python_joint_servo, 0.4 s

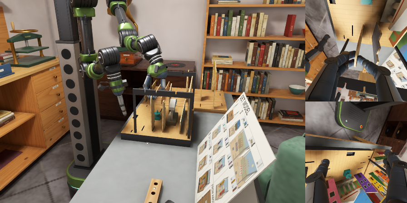R joints 47 -7 126 7 -106 -151, 315 -379 126, -1 56 -83, -35 77 53, 126, tips 0 -75 145, 12 74 146, -12 74 146. L joints -58 48 50 -19 -63 -111, 468 -423 173, -12 -41 -91, 99 -4 -12, 0, tips 0 8 144, 12 -6 146, -12 -6 146. Torso joints 658. Base. Camera 670 -1340 529, -20 91 -38, 98 21 0
right.servo_j([0.827, -0.129, 2.192, 0.124, -1.858, -2.640])
right.gripper.move(0.126)
right.move_thumb(0.000, -0.075, 0.145)
right.move_index(0.012, 0.074, 0.146)
right.move_middle(-0.012, 0.074, 0.146)
left.servo_j([-1.011, 0.833, 0.881, -0.324, -1.095, -1.932])
left.gripper.move(0.000)
left.move_thumb(0.000, 0.008, 0.144)
left.move_index(0.012, -0.006, 0.146)
left.move_middle(-0.012, -0.006, 0.146)
torso.move(0.658)
base.move(0.000, 0.000, 0.000)

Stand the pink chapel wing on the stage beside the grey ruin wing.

right.move_middle(-0.012, 0.074, 0.147)
left.servo_j([-1.009, 0.832, 0.873, -0.325, -1.086, -1.930])
left.move_thumb(0.000, -0.015, 0.131)
left.move_index(0.012, 0.019, 0.131)
left.move_middle(-0.012, 0.014, 0.134)
